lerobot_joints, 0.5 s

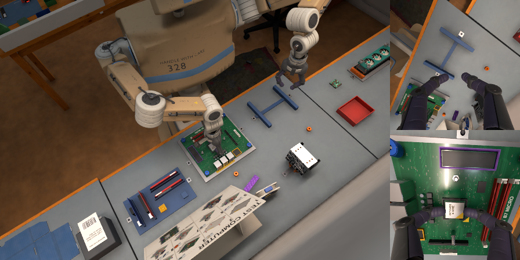R joints 97 -7 -111 82 -69 8 -11, 362 -31 826, -1 1 -100, -98 -19 1, 31, tips 0 -25 130, 0 23 130. L joints 140 50 -125 129 -75 25 28, 310 330 991, 0 0 -100, 71 71 0, 24, tips 0 21 146, 0 -20 146. Torso joints 470. Base. Camera 794 -205 1866, -46 11 -88, 39 92 -8
{"right_j1.pos": 96.7, "right_j2.pos": -6.7, "right_j3.pos": -110.7, "right_j4.pos": 82.4, "right_j5.pos": -69.0, "right_j6.pos": 7.9, "right_j7.pos": -11.1, "right_grip.pos": 24, "right_thumb_x.pos": 0.0, "right_thumb_y.pos": -24.7, "right_thumb_z.pos": 129.8, "right_index_x.pos": 0.0, "right_index_y.pos": 22.5, "right_index_z.pos": 130.4, "left_j1.pos": 140.1, "left_j2.pos": 50.1, "left_j3.pos": -124.8, "left_j4.pos": 128.8, "left_j5.pos": -75.1, "left_j6.pos": 25.4, "left_j7.pos": 27.8, "left_grip.pos": 19, "left_thumb_x.pos": 0.0, "left_thumb_y.pos": 21.0, "left_thumb_z.pos": 146.4, "left_index_x.pos": 0.0, "left_index_y.pos": -20.0, "left_index_z.pos": 146.1, "t1.pos": 469.6, "forward.pos": 0.0, "left.pos": 0.0, "turn_left.pos": 0.0}

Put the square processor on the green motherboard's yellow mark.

{"right_j1.pos": 96.6, "right_j2.pos": -6.8, "right_j3.pos": -110.7, "right_j4.pos": 82.1, "right_j5.pos": -69.0, "right_j6.pos": 8.0, "right_j7.pos": -11.3, "right_grip.pos": 29, "right_thumb_x.pos": 0.0, "right_thumb_y.pos": -28.7, "right_thumb_z.pos": 129.7, "right_index_x.pos": 0.0, "right_index_y.pos": 26.1, "right_index_z.pos": 130.4, "left_j1.pos": 140.1, "left_j2.pos": 50.1, "left_j3.pos": -124.8, "left_j4.pos": 128.8, "left_j5.pos": -75.1, "left_j6.pos": 25.4, "left_j7.pos": 27.7, "left_grip.pos": 19, "left_thumb_x.pos": 0.0, "left_thumb_y.pos": 21.0, "left_thumb_z.pos": 146.5, "left_index_x.pos": 0.0, "left_index_y.pos": -19.5, "left_index_z.pos": 146.0, "t1.pos": 469.6, "forward.pos": 0.0, "left.pos": 0.1, "turn_left.pos": 0.0}
